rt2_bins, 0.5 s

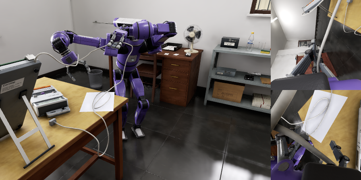R 489 -469 929, 15 49 -86, 2 -87 -49, 108. L 663 -270 1151, 86 -46 -22, -30 -10 -95, 0. Camera 1815 -474 1376, -88 26 -40, 28 96 1

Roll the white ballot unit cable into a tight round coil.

0 112 113 117 136 117 155 39 116 114 134 110 133 126 255
